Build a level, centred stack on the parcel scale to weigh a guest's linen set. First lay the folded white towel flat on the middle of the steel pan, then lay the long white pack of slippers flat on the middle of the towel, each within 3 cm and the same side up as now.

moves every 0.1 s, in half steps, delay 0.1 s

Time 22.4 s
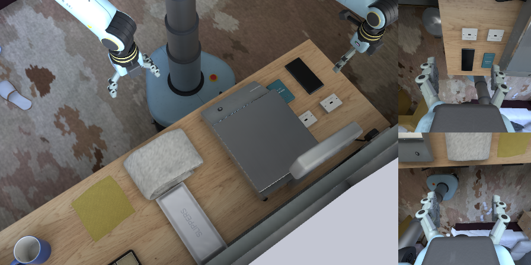C568 R458731375499600500418500442104e410615400 L621759411501600500418500443104e576715476

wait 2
R497498497499502498500
R497498490497504497500
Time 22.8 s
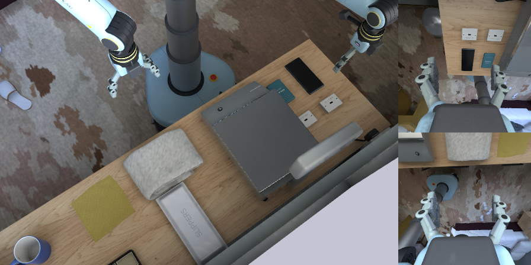C568 R457731375500600500418500443104e409615400 L621760411500600500418500443104e576715476

R493498482496504495500 L498498501
R490498477496506493500
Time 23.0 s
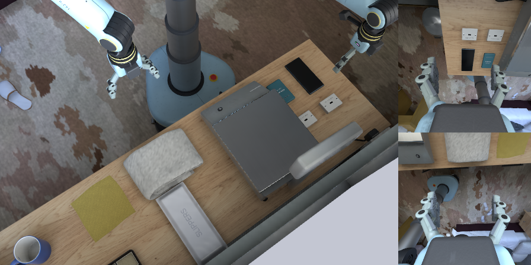C568 R457731373501600499417500444104e406617400 L621759411500600500418500443104e576715476

R488498471495510491500
R483500465495512491500
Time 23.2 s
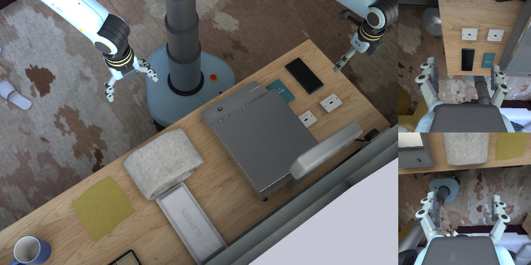C568 R456730370505600497415503447104e400620401 L621759411500600500418500443104e576715476

R479502460492514491500
R476504457491518489500
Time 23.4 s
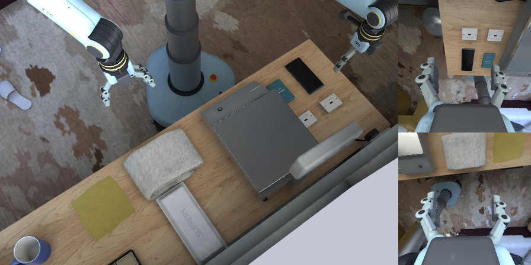C568 R453731366508600494413504451104e394626401 L621759411500600500418500443104e576715476

R474508454492520488500
R471514454492522488500
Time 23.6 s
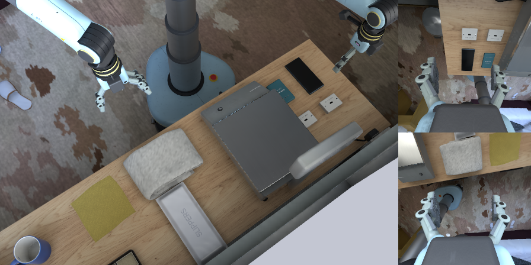C568 R451732361512599491410507458104e387633403 L621759411500600500418500443104e576715476

R468522454492524488500
R468528456494526487500
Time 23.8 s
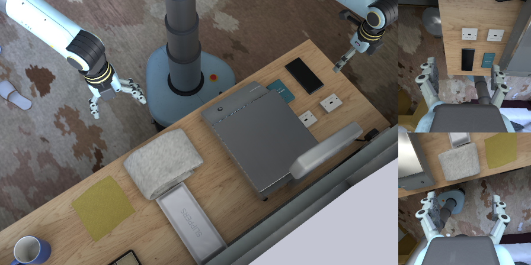C568 R447734356516598487407511466104e380642404 L621759411500600500418500443104e576715476

R468536459494528487500
R470544465494530487500e455630528
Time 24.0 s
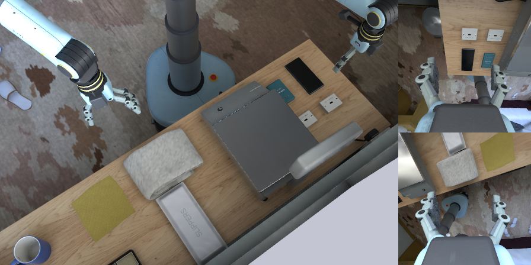C568 R444737351520597484404515475104e374653407 L621759411500600500418500443104e576715476

R472552471497530487500e467636529
R480560477501530489500e483632533
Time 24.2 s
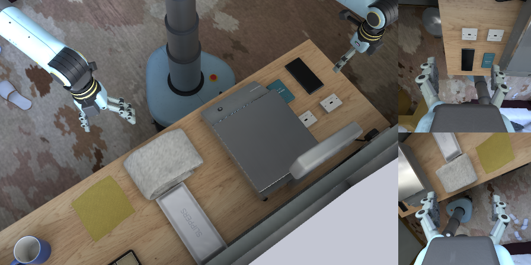C568 R441743348523595480403520486104e370668410 L621759411500600500418500443104e576715476

R488568484504530489500e498628531
R498572491504530489500
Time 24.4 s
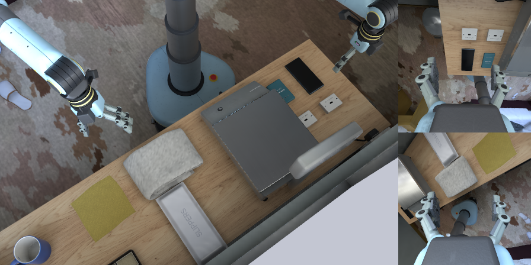C568 R439750346525595479403525497104e370682413 L621760411500600500418500443104e576715476

R506572498505528490500
R514574504508526491500
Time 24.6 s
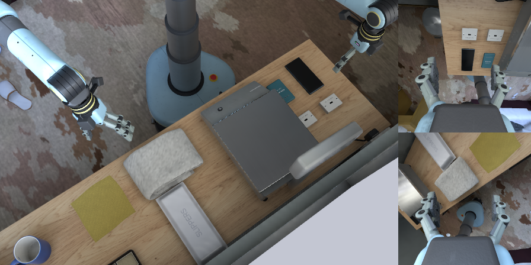C568 R440758345526594478404528508104e372694416 L621759411501600500418500443104e576715476

R522572510509524492500
R530568514510522494500
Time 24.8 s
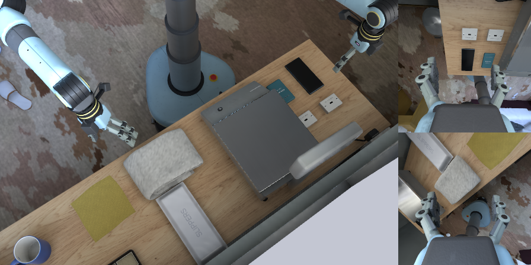C568 R441764346527594479406531515104e374700418 L621759411501600500418500443104e576715476

R536562517510520494500
R538556520510518494500
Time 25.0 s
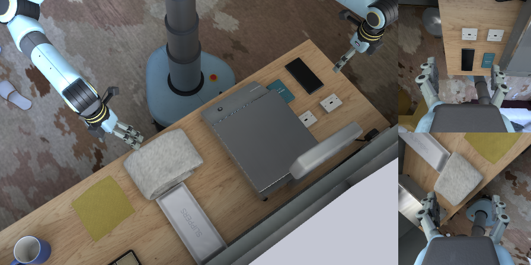C568 R446773348528594482409532526104e382715422 L621759411501600500418500443104e576715476

R537548521510514497500
R535540520509510498500
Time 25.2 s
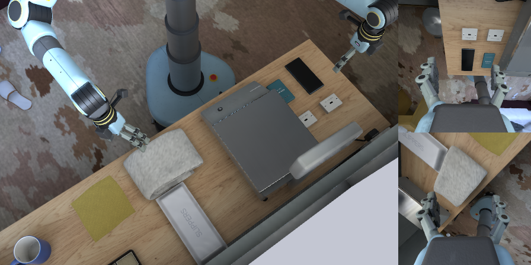C568 R450779350529594484411533532104e387722424 L621759411501600500418500443104e576715476

R530532516507508496500
R525524513506508498500
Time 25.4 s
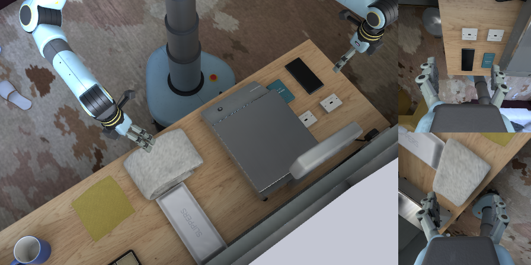C568 R453782352529594486413533536104e391726425 L621759411501600500418500443104e576715476

R516514510
R510506505502502499500
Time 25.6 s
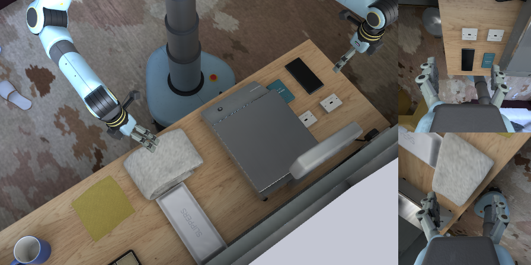C568 R455784352529595486414532539104e392727426 L621759411501600500418500443104e576715476

R503502503
hold
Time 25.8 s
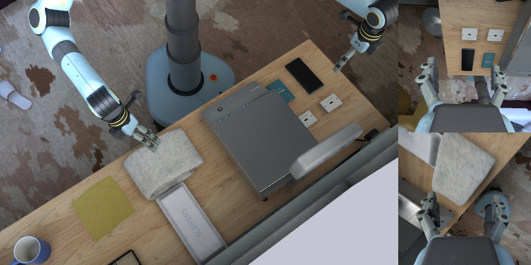C568 R455784353530594487414533539104e394729426 L621759411500600500418500443104e576715476

hold
hold
hold
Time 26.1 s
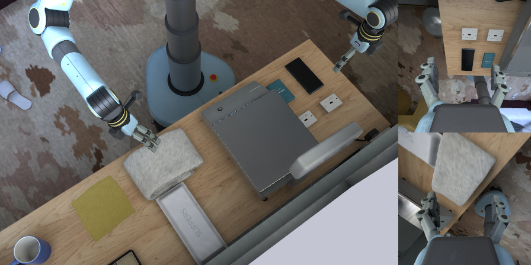C568 R455785353530594487414533539104e394728426 L621759411500600500418500443104e576715476

R500520500
R500546500
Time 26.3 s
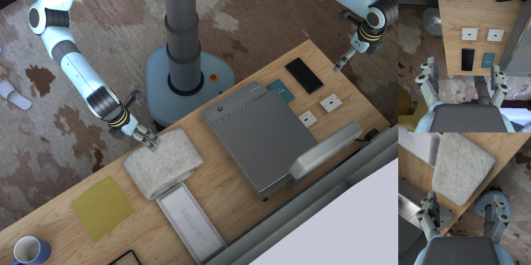C568 R455786353530594487414533539104e394729427 L621759411500600500418500443104e576715476

R501568502
R501576502498500501500
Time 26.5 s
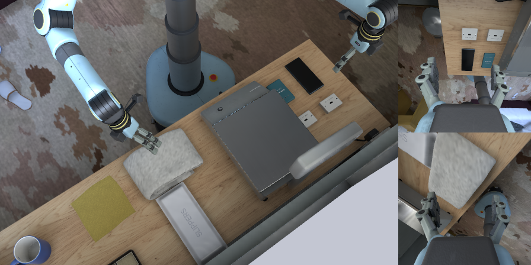C568 R455793353530594487414533539104e398732428 L621759411501600500418500443104e576715476

R500566503
R498548501
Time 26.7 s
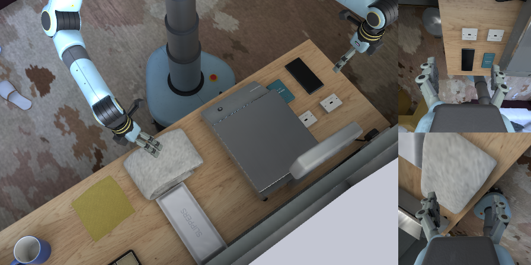C568 R455801353530595487414532539104e401735430 L621759411501600500418500443104e576715476

R500524500
hold
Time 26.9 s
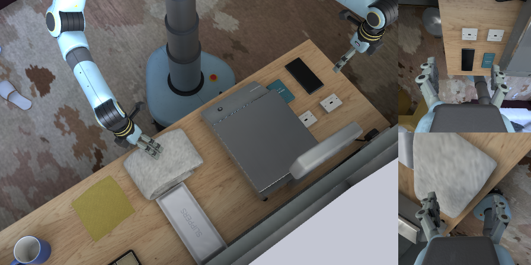C568 R455804353530595487414533539104e403736430 L621759411501600500418500443104e576715476

hold
hold
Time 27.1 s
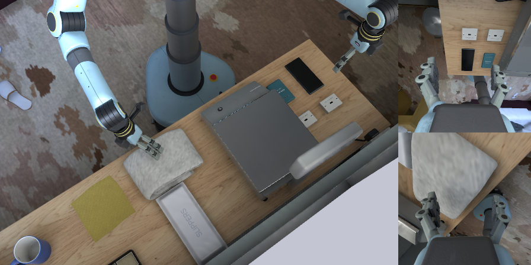C568 R455804353529595486414533539104e403736430 L621759411500600500418500443104e576715476

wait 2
R502502499
R502504496
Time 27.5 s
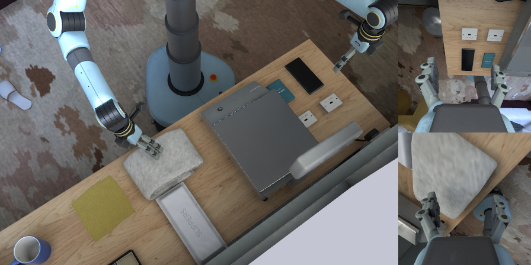C568 R455804353529595486414532539104e403736430 L621759411500600500418500443104e576715476

R505506493
R506506492
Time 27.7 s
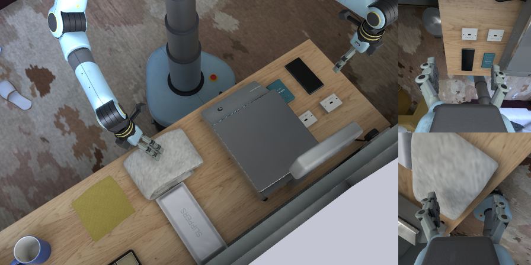C568 R456805352529595486414533539104e404736430 L621759411501600500418500443104e576715476

R505506493
R505504493
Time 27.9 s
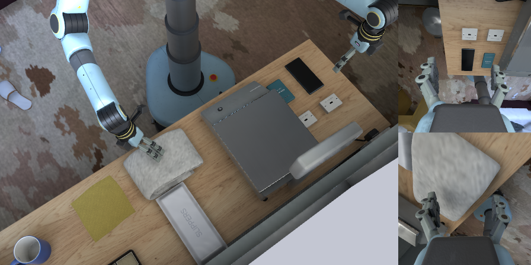C568 R456806351529595486414532539104e406737429 L621759411501600500418500443104e576715476

R508504493
R506506495
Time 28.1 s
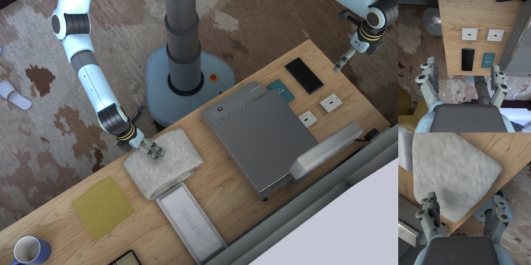C568 R457806350530595486414533539104e407737429 L621759411501600500418500443104e576715476

R503508497
R502508499
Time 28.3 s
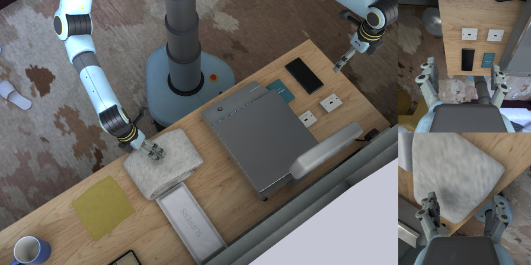C568 R458807350529595486414532539104e408737428 L621759411500600500418500443104e576715476

R500510500
R498512501
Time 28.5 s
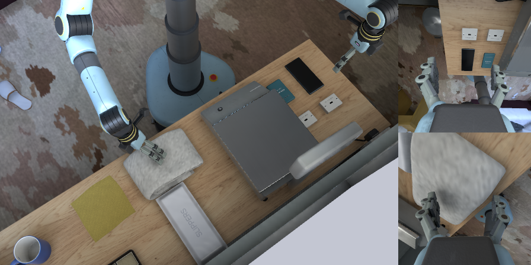C568 R458809350529595486414532539104e409738428 L621759411501600500418500443104e576715476

R498512501
R498510501
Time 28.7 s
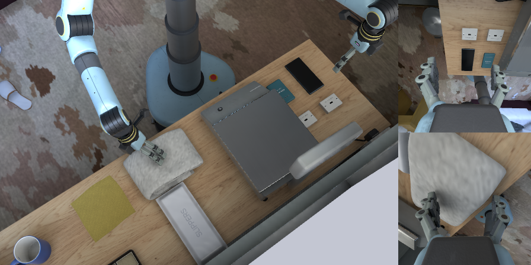C568 R458809350530594486414533538104e409738428 L621759411500600500418500443104e576715476

R498498501
R498498501
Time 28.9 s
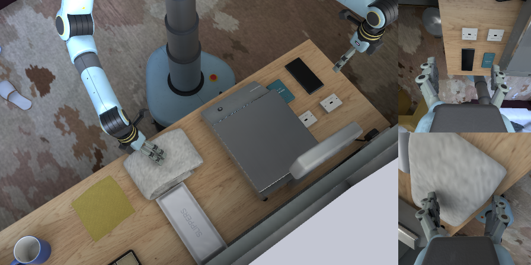C568 R458809350530594486414533538104e409738429 L621759411501600500418500443104e576715476

hold
hold
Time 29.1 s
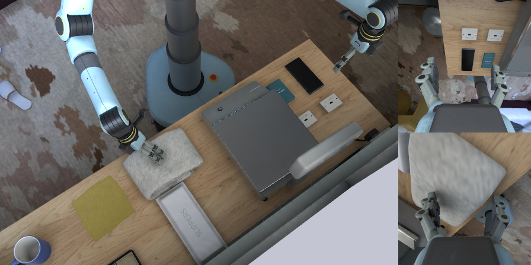C568 R458809350530594486414533539104e409738428 L621759411500600500418500443104e576715476

hold
hold
R497504503
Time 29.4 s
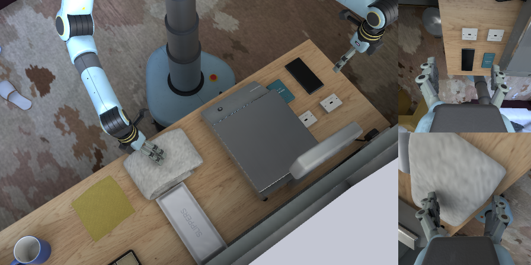C568 R458809350530595486414533539104e409738428 L621759411500600500418500443104e576715476

R494508508
R481508524
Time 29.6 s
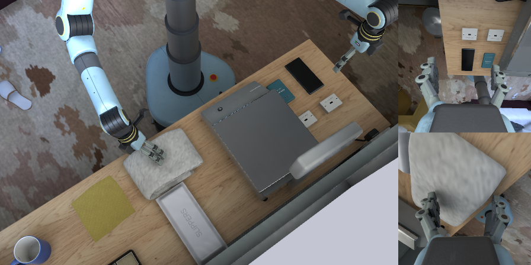C568 R457809350530594486414533539104e408738429 L621759411500600500418500443104e576715476

R467508544
R453508562503500503500
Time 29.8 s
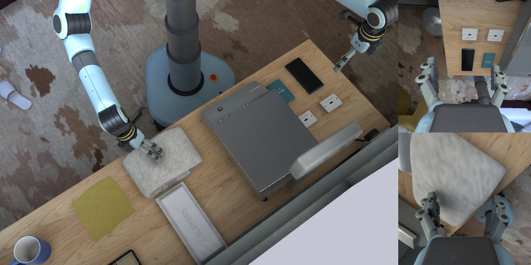C568 R455810354531594485414534539104e404737432 L621760411500600500418500443104e576715476

R449508570
R451508569
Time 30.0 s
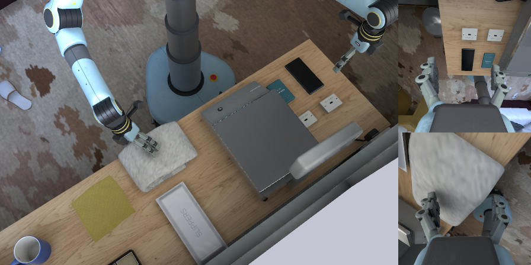C568 R450809361531594485415534539104e396735437 L621759411500600500418500443104e576715476

R456508559
R472506538
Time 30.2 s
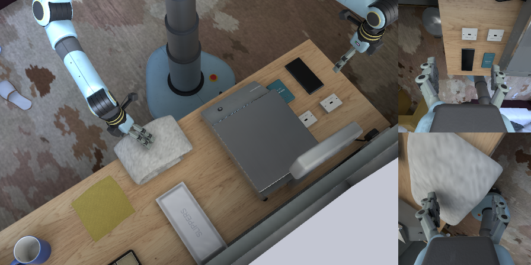C568 R446810367531594485415535539104e389732440 L621759411500600500418500443104e576715476

hold
R495508504
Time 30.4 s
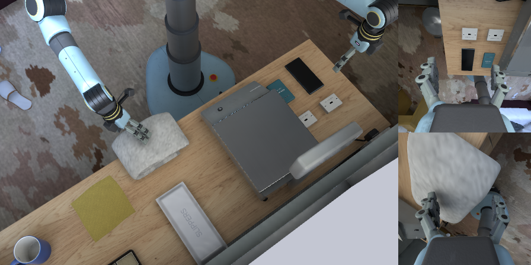C568 R445809369531594485415534539104e387731441 L621759411500600500418500443104e576715476

hold
R497506503
R498498501502500499500
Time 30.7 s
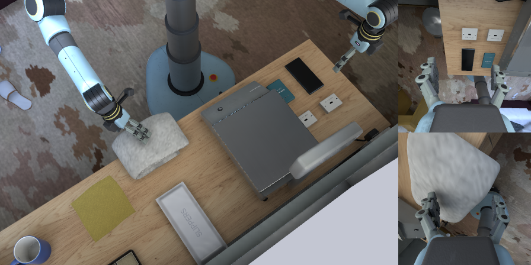C568 R445809369531594485415535539104e387731441 L621759411500600500418500443104e576715476

R501492502501502489500
R507496499498502473500
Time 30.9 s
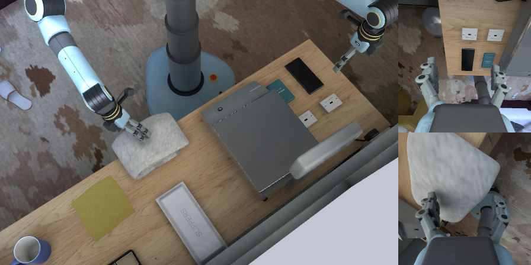C568 R445809369533593486415536539104e386730441 L621760411500600500418500443104e576715476

R510504499495504460500
R511510498494506453500
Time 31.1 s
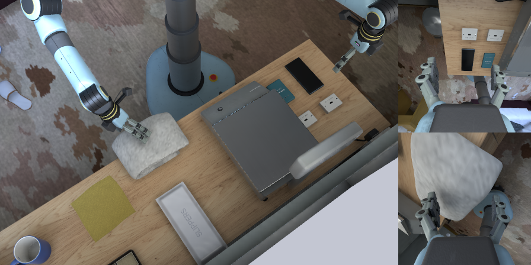C568 R445809369540590485419543540104e385729441 L621759411500600500418500443104e576715476

R513510497492506451500
R515508495494506453500
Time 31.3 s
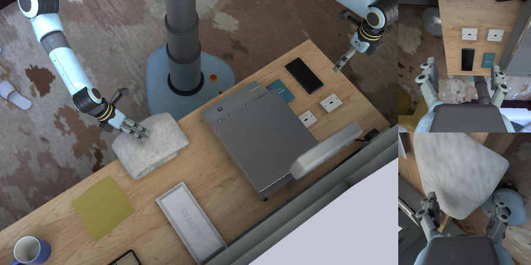C568 R447810368558579482431560540104e384729443 L621759411500600500418500443104e576715476

R516508494494508453500
R517506496493508456500
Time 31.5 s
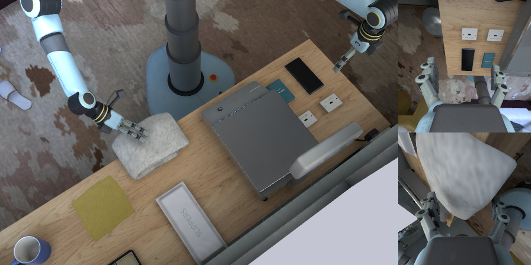C568 R449811368571567479443572540104e387731444 L621759411500600500418500443104e576715476

R517504496495506460500
R515500495494504468500
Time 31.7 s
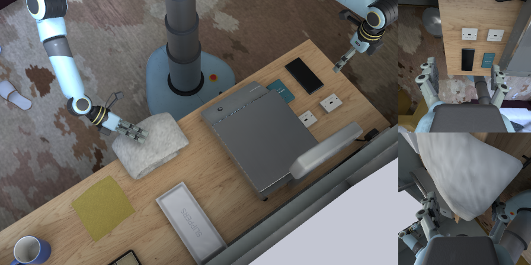C568 R450812368578558476454579540104e389733444 L621759411500600500418500443104e576715476

R510498497495504475471
R503490503
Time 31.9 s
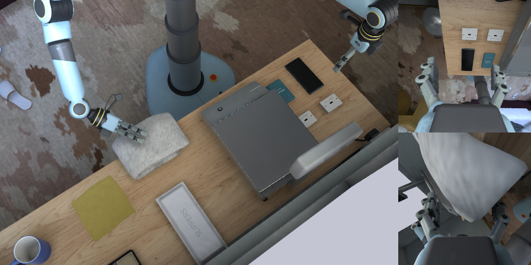C568 R452812367585545473467586539104e394736443 L621759411501600500418500443104e576715476

R498480507499500496460
R495476510500500500460
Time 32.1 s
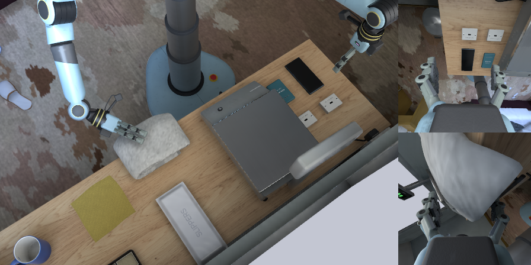C568 R452811368587542473470587538092e392735443 L621759411500600500418500443104e576715476

R495478510500500500460
R497486505500500500460
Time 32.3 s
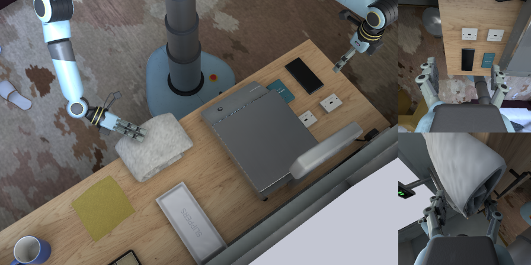C568 R452809368587542472470587538072e391735444 L621759411500600500418500443104e576715476

R498494501500500500490
R500498500500500500490
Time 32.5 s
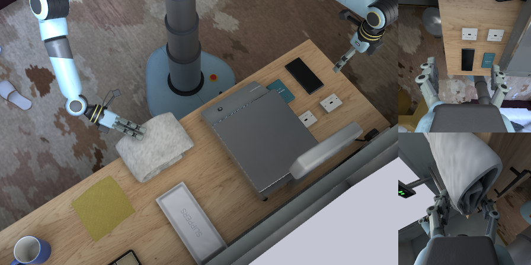C568 R451807369587542472470587539066e389734445 L621759411500600500418500443104e576715476

R500498500500500500490
hold
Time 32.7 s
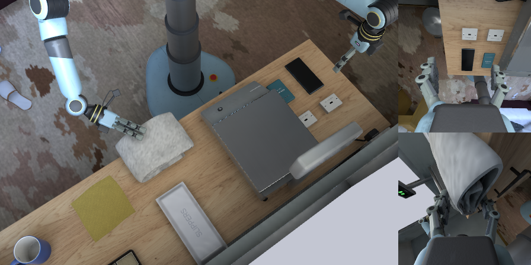C568 R451807369587542473470587539066e389734445 L621759411500600500418500443104e576715476

hold
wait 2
R500480500
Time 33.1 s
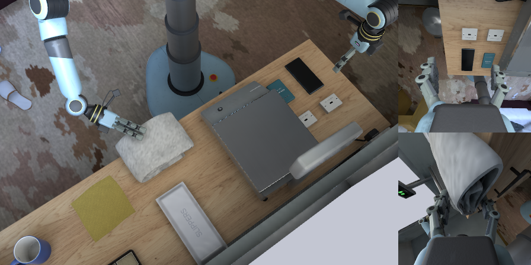C568 R451807369587542473470587539066e389733445 L621759411500600500418500443104e576715476

R502456499
R508432493
